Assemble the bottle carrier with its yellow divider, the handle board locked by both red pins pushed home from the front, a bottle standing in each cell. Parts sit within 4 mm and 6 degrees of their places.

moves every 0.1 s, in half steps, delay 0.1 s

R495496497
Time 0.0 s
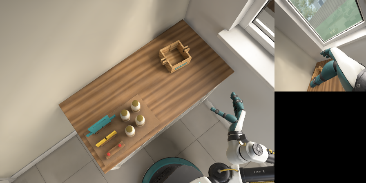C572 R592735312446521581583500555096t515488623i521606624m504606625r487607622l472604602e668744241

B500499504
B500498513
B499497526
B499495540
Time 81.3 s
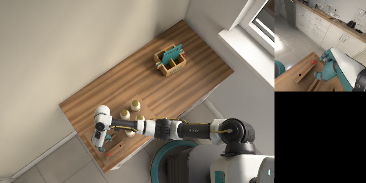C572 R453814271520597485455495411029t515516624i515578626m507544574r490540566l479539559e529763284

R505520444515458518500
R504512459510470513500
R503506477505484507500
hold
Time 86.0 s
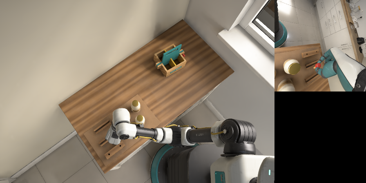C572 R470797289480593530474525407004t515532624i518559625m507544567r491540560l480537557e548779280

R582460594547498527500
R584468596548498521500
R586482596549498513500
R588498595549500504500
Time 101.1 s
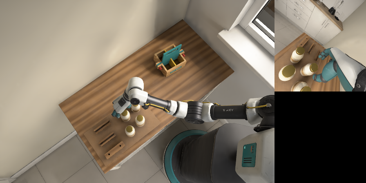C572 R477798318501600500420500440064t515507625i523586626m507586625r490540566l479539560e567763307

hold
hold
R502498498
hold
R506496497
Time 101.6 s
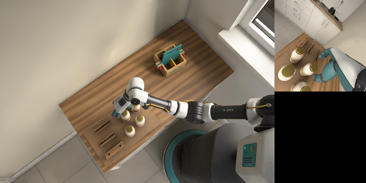C572 R477799318500600500420500440064t515507625i523586626m507586625r490540566l479539560e567763307

hold
hold
hold
R502510498t500504500i500496500m500495500
R502522498
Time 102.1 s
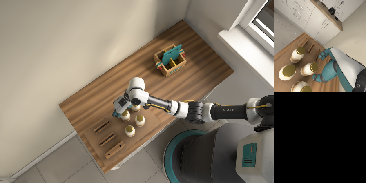C572 R478799318500600500420500440064t515507625i523586626m507586625r490540566l479539560e568764307

R502530498m500495500
R502528498t500504500i500496500m500495500
R502528498t500504500i500496500m500495500
R502526498i500495500m500495500
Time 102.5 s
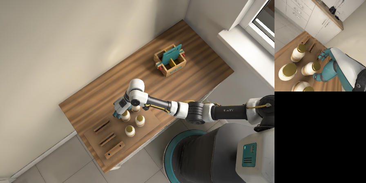C572 R478805318500600500420500440053t515512625i523581626m506579625r490540566l479539560e569765307

R502514498t500504500i500495500m500495500
Rt500504500i500494500m500495500
Rt500504500i500494500m500495500
Rt500505500i500494500m500495500
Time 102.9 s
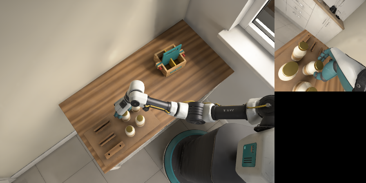C572 R478808318500600500420500440042t515517625i523574626m506573625r490540566l479539560e569765307

Rt500505500i500494500m500495500
Rt500505500i500494500m500495500
Rt500505500i500494500m500501500
Rt500505499i500497499m500498499
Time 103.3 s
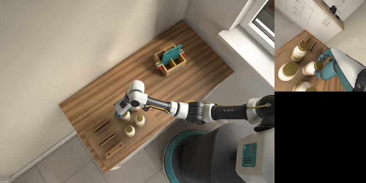C572 R478808318500600500420500440032t515521625i524568626m506568626r490540566l479539560e569765307

Rt501516496i499492497m500493497r500500498l500500498
Rt502525492i498487495m499487495r500500497l501500497
Rt502520495i499489497m499490497
Rt502520495i499488497m499490497r500500497l501501497
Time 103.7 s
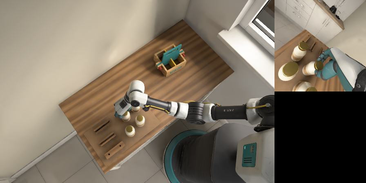C572 R478808318500600500420500440030t515523624i524568625m506568625r490540564l479539558e569765307

Rt502521495i499487497m500490497r500500497
R502494498t502521494l500500498
Rt502522494m500490497r500500497l500500498
Rt502523493m500489496l500500498
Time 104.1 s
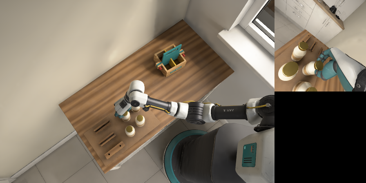C572 R478808318500600500420500440029t515523624i525567626m506568625r490540561l479540555e569765307

Ri497487496r500501497l500501498
Rt502524493l500501498
Ri497486496r500501498l500501498
R499484506t503525493m500488496r500501498
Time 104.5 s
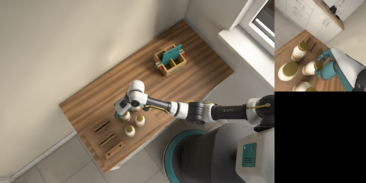C572 R478808318500600500420500440029t515523624i524567626m506568625r490541558l478541553e569765307

R495466517500502502500t503526492l500501499
R486452543499506506500t503527491i498484495m499487495r500501499
R481448574499510508500t502528491r499502499
R483452600501514506500
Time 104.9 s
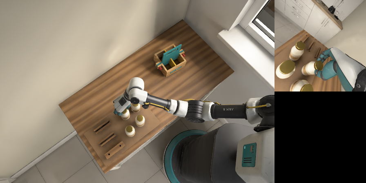C572 R476803325498600500418498442029t516524624i523567626m506567625r490542556l478542551e567762313

R493452612501516504500
R510454614500514502500
R528456613500514498500
R544458611499514494500
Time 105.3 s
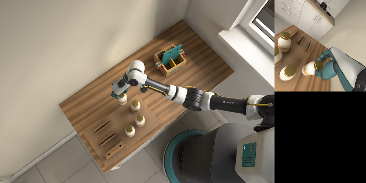C572 R475794348496600500413496451029t515524624i523567626m505567625r489543556l478542551e567754327

R558462608501514492500
R563466603501512492500
R567468601501512494500
R570468598500514498500
